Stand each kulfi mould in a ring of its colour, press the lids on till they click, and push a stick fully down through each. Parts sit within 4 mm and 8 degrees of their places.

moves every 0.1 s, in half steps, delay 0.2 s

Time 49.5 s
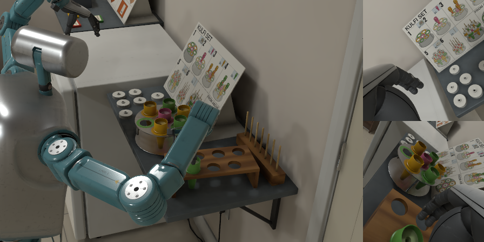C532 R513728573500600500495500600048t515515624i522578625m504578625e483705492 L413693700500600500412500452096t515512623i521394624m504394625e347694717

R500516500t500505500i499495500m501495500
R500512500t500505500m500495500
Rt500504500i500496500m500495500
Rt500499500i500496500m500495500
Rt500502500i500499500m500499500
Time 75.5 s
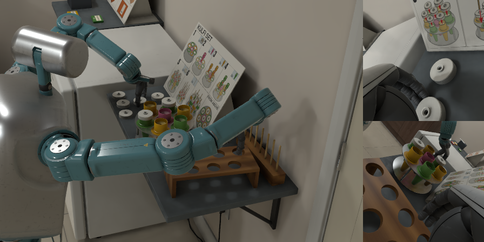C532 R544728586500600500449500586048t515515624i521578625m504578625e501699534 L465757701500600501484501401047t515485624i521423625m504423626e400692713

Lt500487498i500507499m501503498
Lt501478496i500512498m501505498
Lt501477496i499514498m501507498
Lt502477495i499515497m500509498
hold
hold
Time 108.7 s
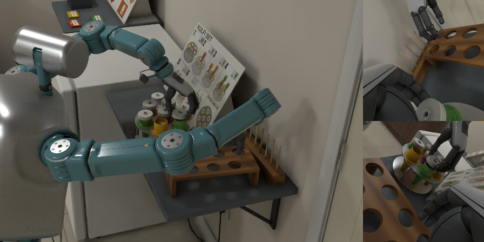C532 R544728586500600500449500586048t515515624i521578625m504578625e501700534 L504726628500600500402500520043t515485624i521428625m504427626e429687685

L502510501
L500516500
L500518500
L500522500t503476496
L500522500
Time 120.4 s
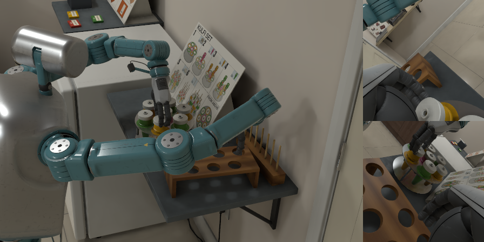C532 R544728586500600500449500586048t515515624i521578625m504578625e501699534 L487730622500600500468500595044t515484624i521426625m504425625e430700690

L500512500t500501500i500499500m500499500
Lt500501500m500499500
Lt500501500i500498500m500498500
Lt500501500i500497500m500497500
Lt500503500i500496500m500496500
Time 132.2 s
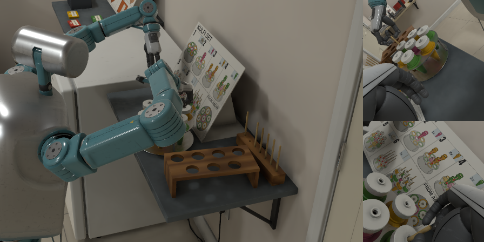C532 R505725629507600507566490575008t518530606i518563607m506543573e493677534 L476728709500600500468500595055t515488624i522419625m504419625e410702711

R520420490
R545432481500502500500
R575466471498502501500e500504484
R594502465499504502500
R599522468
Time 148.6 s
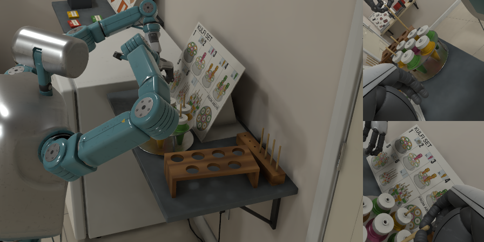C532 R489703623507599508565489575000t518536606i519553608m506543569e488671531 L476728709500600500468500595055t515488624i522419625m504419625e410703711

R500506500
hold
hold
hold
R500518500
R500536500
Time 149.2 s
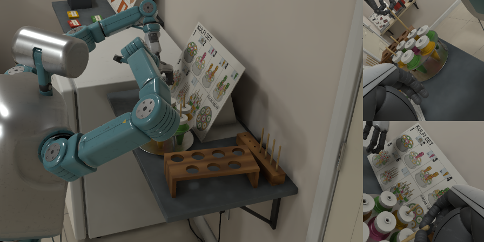C532 R489705623507599508566489575000t518536606i519553608m506543569e488672531 L476728709500600500468500595055t515488624i522419625m504419625e410703711

R500550500
R500554500
R500556500
R500554500e509514502
R500544500
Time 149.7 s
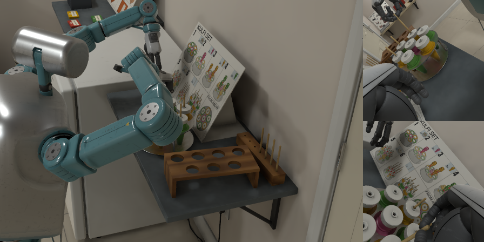C532 R489714623507599508565489575000t518536606i519553608m506543569e491675530 L476728709500600500468500595055t515488624i522419625m504419625e410703711

R500532500t500501500
R500520500i500499500
R500510500t500499500i500501500
Ri500502500
Rt500498500i500502500
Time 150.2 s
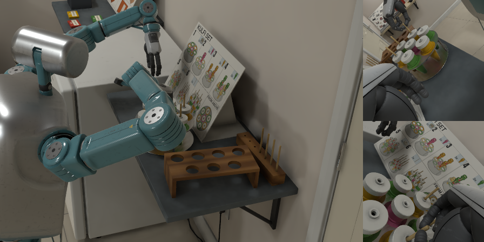C532 R489724623507599508566489575000t518536606i519554608m506543569e493678531 L476728709500600500468500595055t515488624i522419625m504419625e410703711

Rt500497500i499503500
Rt500494500i499507500m500500501
Rt500495501i499508499m500500502
Rt500498500
Rm500500502
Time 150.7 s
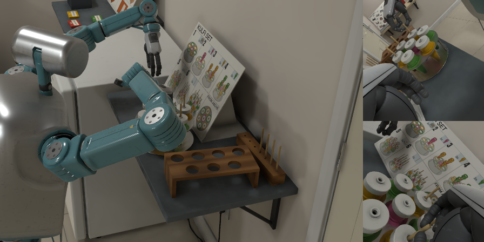C532 R489725623507599508566489575003t518532606i518558608m506543570e493678531 L476728709500600500468500595055t515488624i522419625m504419625e410703711

R500486500m500500502
R500460500m500500502
R518444497m500500502
R550444492
R582462487e500508477
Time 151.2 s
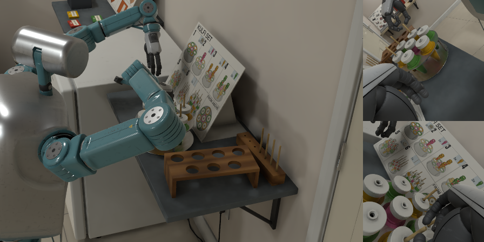C532 R489721623507599508565489575008t518530606i518564608m506543573e492677530 L476728709500600500468500595055t515488624i522419625m504419625e410703711

R600486485499500502500
R607502482
R611512481
R611516481498500501500
R610518484e511524503
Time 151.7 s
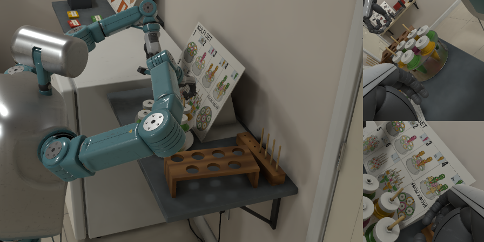C532 R509713620506600507566491575008t518530606i518564608m506543574e493681526 L476728709500600500468500595055t515488624i522419625m504419625e410702711

R608518484e511520509
R608518484e514520519
R609518482500500500500
R609520482498500501500
R608522484
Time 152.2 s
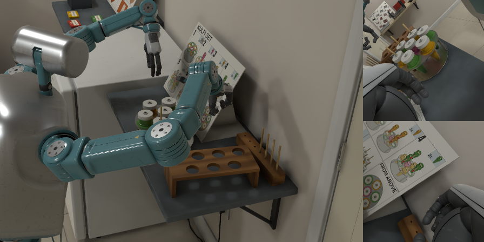C532 R538718615505600506565492575008t518530606i518564608m506543574e496688527 L476728709500600500468500595055t515488624i522419625m504419625e410702711

R606524485
R594526486499502498500
R570530491
R542522494
R518510499500500500500
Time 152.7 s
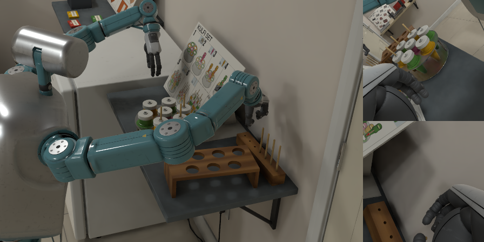C532 R566724611504600505566494575008t518530606i518564608m506543574e500694540 L476728709500600500468500595055t515488624i522419625m504419625e410703711

hold
hold
hold
R498504499
R498508499
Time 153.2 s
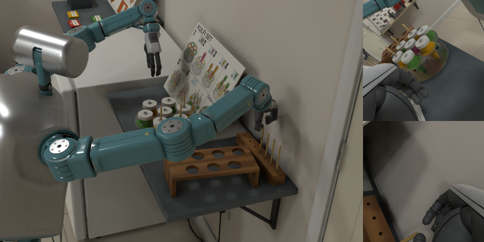C532 R571727610503600505566494575008t518530606i518564608m506543574e501697545 L476728709500600500468500595055t515488624i522419625m504419625e410702711

R499516498
R500524500t500503500i500497500
R500526500t500502500i500499500
R500522500i500499499m500500498
R498512501t500499500i500499500m500501500e501498496
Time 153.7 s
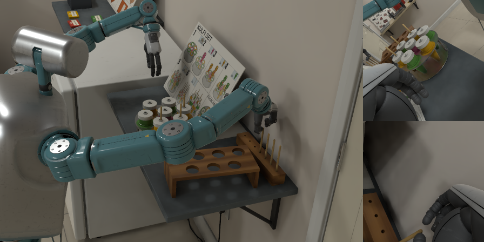C532 R571730610504600505566494575007t518531606i518564608m506543574e501698543 L476728709500600500468500595055t515488624i522419625m504419625e410703711

Rt500500499i500498500m500500499
Rm500500498
Rt500501500m500500501
Rt500504501i501495500
hold
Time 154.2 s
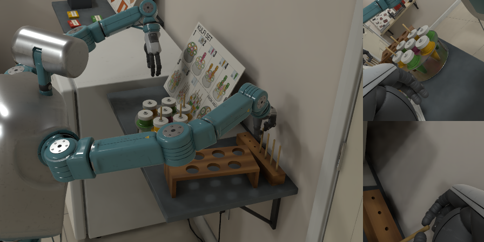C532 R571733610504600505566494575005t518532605i518561607m506543572e501699542 L476728709500600500468500595055t515488624i522419625m504419625e410703711

Rt500504500i501495500
Ri500495500
Rt500502500i500495500
Rt500498500i499500500
Rt500499499i500499499m500500499
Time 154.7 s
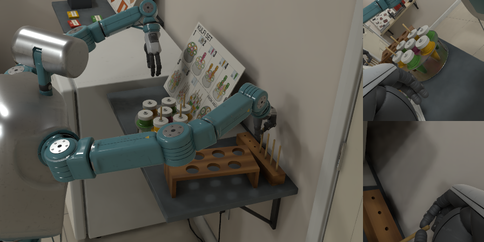C532 R571733610504600505566494575000t518536606i519555608m506543574e501699542 L476728709500600500468500595055t515488624i522419625m504419625e410703711

Ri500500499m500500497
Rt500502499i500498499
Rm500500497
hold
hold
R500476500m500500499
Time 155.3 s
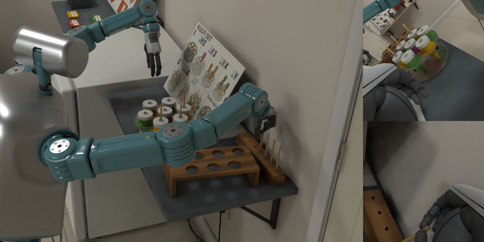C532 R571733610504600505566494575000t518536606i519554607m506544571e501699542 L476728709500600500468500595055t515488624i522419625m504419625e410703711

R500452500
R500434500
R494430502
R470428512
R442428523499500498500
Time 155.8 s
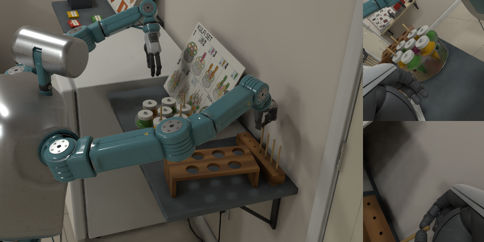C532 R571725610504600505566494575000t518536606i519554607m507544569e500695545 L476728709500600500468500595055t515488624i522419625m504419625e410703711

R419440531e486458464 Le500500500
R406456535e483462461
R398470537e485468469
R396476537e485472477
R395482540
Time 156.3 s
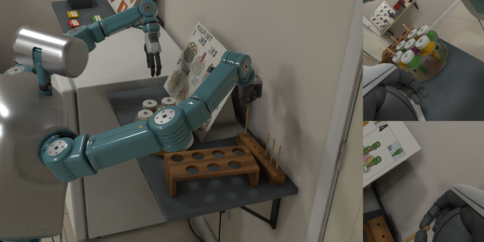C532 R555708616505600505566493575000t518536606i519554607m507544569e497685540 L476728709500600500468500595055t515488624i522419625m504419625e410702711

R395482540502500499500
R395484540
R395484540
R393486540e482468517
R393486540e477462521
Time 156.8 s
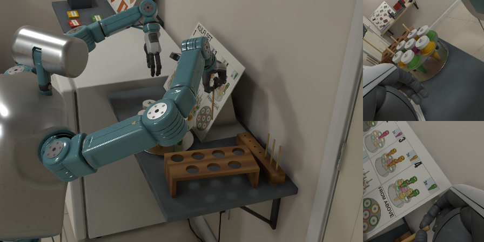C532 R527703626506600505566492575000t518536606i519554607m507544569e493678537 L476728709500600500468500595055t515488624i522419625m504419625e410702711

R395490540e477464527
R399494539e478468531
R417502531502500499500e482478526
R441510521e488486518
R470510511
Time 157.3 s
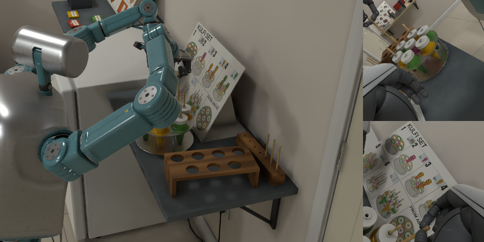C532 R500700637506600505566492575000t518536606i519554607m507544569e488669544 L476728709500600500468500595055t515488624i522419625m504419625e410702711

hold
hold
hold
hold
hold
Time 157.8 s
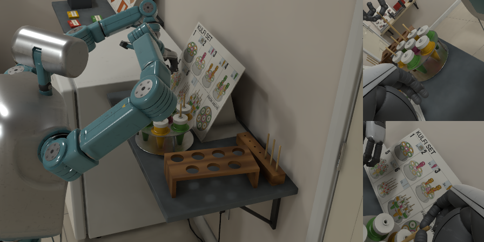C532 R492702640506600506566491575000t518536606i519554607m507544569e486667547 L476728709500600500468500595055t515488624i522419625m504419625e410702711

R498500501499498502500
R499502502
R499504502
R500506500
R500510500
R500514500
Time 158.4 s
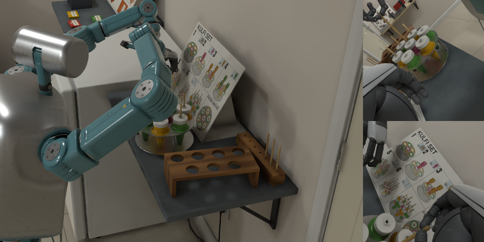C532 R491702640505600506565493575000t518536606i519554607m507544569e487668547 L476728709500600500468500595055t515488624i522419625m504419625e410702711

R500514500
R500518500
R500534500
R500552500
R500564500e512516497
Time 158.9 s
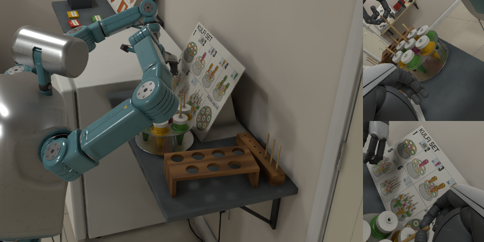C532 R491705640505600506565492575000t518536606i519554607m507544569e487669547 L476728709500600500468500595055t515488624i522419625m504419625e410702711

R500568500
R500560500
R500546500
R500526500t500501500
R500510500t500499500i500501500
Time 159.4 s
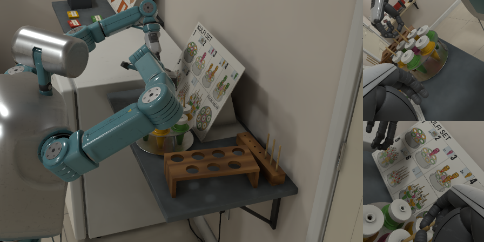C532 R491721640505600506565493575000t518536606i519554607m507544569e491674547 L476728709500600500468500595055t515488624i522419625m504419625e410703711

Rt500498500i500502500
R500502500t500497500i500503500
Rt500497500
Rt500495500i499508500m500500502
Rt500497500
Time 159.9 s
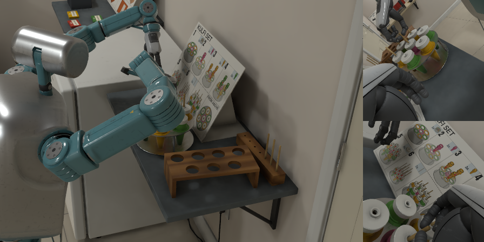C532 R491724640505600506565492575001t517534606i519556607m507544569e492675547 L476728709500600500468500595055t515488624i522419625m504419625e410703711

Rm500500502
Rm500500503
hold
hold
hold
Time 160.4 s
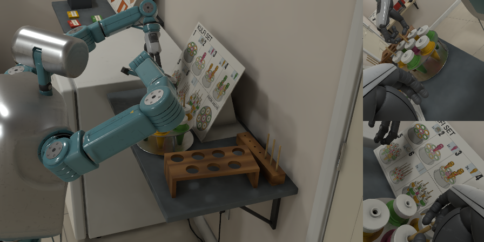C532 R491725640505600506565493575008t517530606i518563607m507543572e492675547 L476728709500600500468500595055t515488624i522419625m504419625e410703711

R500474500
R505448496m500500501
R527440486500502500500e491484482
R555450474e497494468
R580472465e508512460
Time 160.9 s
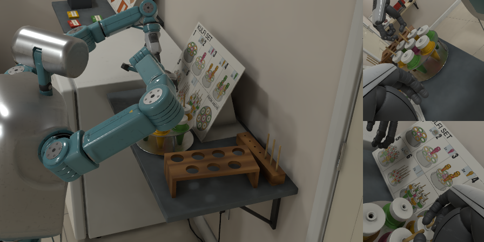C532 R492719640505600506565493575008t517530606i518564608m507543574e491674547 L476728709500600500468500595055t515488624i522419625m504419625e410703711

R594492459500502500500e515526458
R600506455e516530460
R599512454498504501500
R597514454
R598516456500502500500
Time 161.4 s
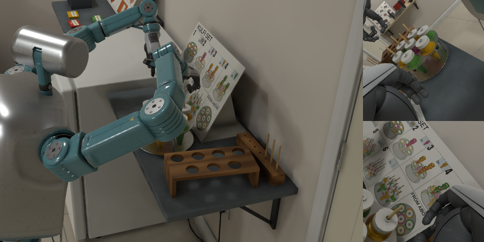C532 R512713631504600506567493574008t517530606i518564608m507543574e493677537 L476728709500600500468500595055t515488624i522419625m504419625e410702711

R598516456500502500500
R598516456499504498500
R596516457e506518492
R596516457500502500500
R597516454500502500500
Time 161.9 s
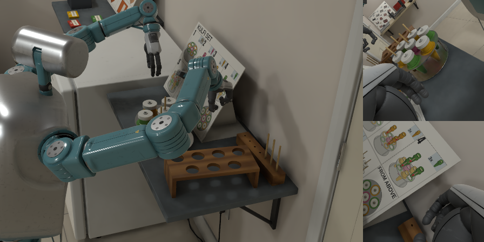C532 R538717619504600505569494573008t517530606i518564608m507543574e496686531 L476728709500600500468500595055t515488624i522419625m504419625e410703711

R598520456500504500500
R596522457499504498500
R591524460
R570528468499502498500
R548526478
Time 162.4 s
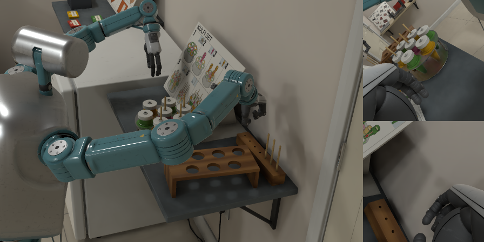C532 R563722607503600505570494571008t517530606i518564608m507543574e499692534 L476728709500600500468500595055t515488624i522419625m504419625e410703711

R526516489
hold
hold
hold
hold
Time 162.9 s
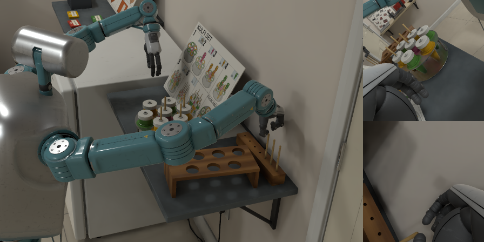C532 R574727602504600504571494570008t517530606i518564608m507543574e501696540 L476728709500600500468500595055t515488624i522419625m504419625e410702711

R499504498
R499508498
R499516498
R500522500t500502500i500498500
R500524500t500501500i500499500m500500499
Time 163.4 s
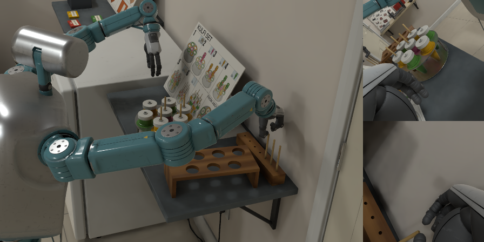C532 R574728602504600504571494570008t517530606i518564608m507543574e501696539 L476728709500600500468500595055t515488624i522419625m504419625e410703711

R500522500t500501500i500499500m500500497
Rm499500500
Rt500501500i500498500m500500499
R500500500m500500502
Rt500504500i500495500
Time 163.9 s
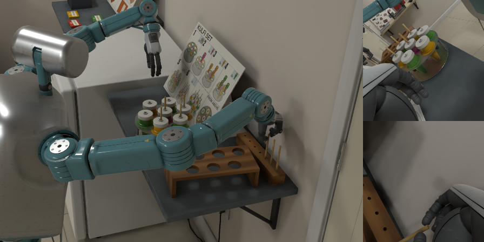C532 R574733602504600504571494570006t517532606i518562608m506543573e501699537 L476728709500600500468500595055t515488624i522419625m504419625e410703711

hold
Rt500504500i501495500
Ri501495500
Ri501495500
Rt500502500i500495500
Rt500499499i500499499m500500499
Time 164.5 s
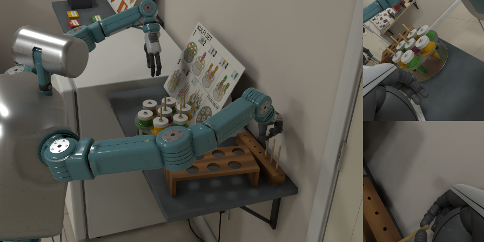C532 R574733602504600504571494570000t518536606i519556608m506543574e501699537 L476728709500600500468500595055t515488624i522419625m504419625e410703711

Rm500500497
hold
Rt500503499i500498499m500500497
Ri500498500m500500498
Rm500500498
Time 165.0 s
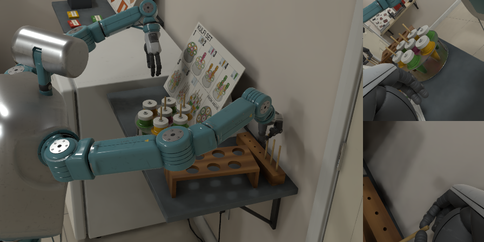C532 R574733602504600504571494570000t517535606i519554607m506543572e501699537 L476728709500600500468500595055t515488624i522419625m504419625e410703711

hold
R500496500t501502500
R500478500e495480505
R500456500e496476514
R498438501e496470522
R494434502
R470434511
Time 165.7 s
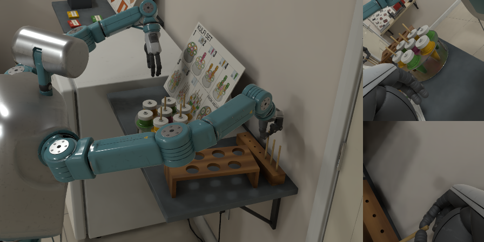C532 R574728602504600504571494570000t518536606i519554608m507543570e500696539 L476728709500600500468500595055t515488624i522419625m504419625e410703711

R441438521
R418444525
R408450528
R404456529
R403462531e481466476
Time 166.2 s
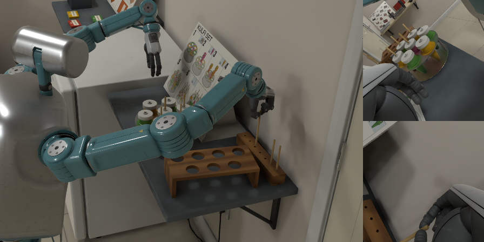C532 R563712605505600504571494570000t518536606i519554608m507543570e498688536 L476728709500600500468500595055t515488624i522419625m504419625e410703711

R403464531e481466485
R401464532e481466493
R403464531500500500500e482470497
R403464531e480466502
R401464532e479466506
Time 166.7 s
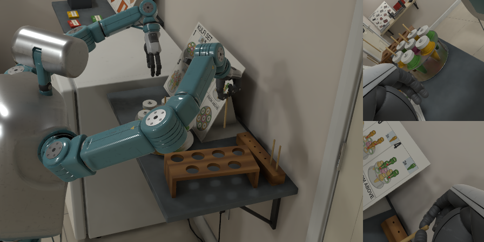C532 R538702613505600504571493570000t518536606i519554608m507543570e493679530 L476728709500600500468500595055t515488624i522419625m504419625e410703711

R401464532e479466512
R401466532e483472521
R403466531502500501500e487476527
R401468532e491482536
R399474532e489480541
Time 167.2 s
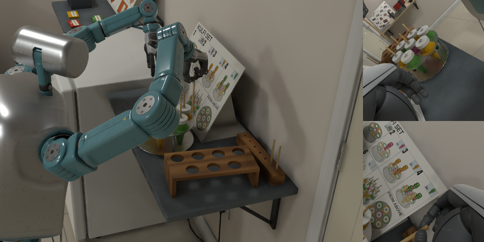C532 R512692621506600504571493570000t518536606i519554608m507543570e488670533 L476728709500600500468500595055t515488624i522419625m504419625e410703711

R400490534500498500500e485478542
R401506532e490486544
R412534527500500500500e500500537
R431560521e504506530
R460566513e507510517
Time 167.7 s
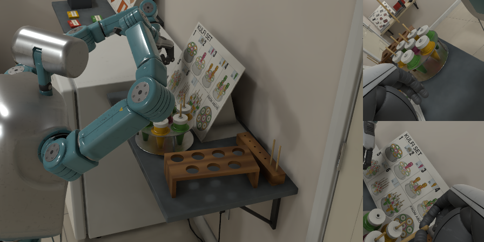C532 R486688630506600506571492570000t518536606i519554608m507543570e485665543 L476728709500600500468500595055t515488624i522419625m504419625e410703711

R481558507e510512506
R496534501
hold
R500500500
hold
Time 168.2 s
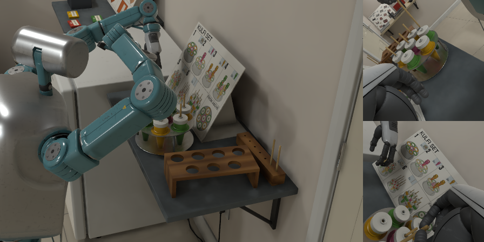C532 R476702633506600506571492570000t518536606i519554608m507543570e486667547 L476728709500600500468500595055t515488624i522419625m504419625e410703711

hold
R502502501
R502506501
R501512502
R501514502
R500516500
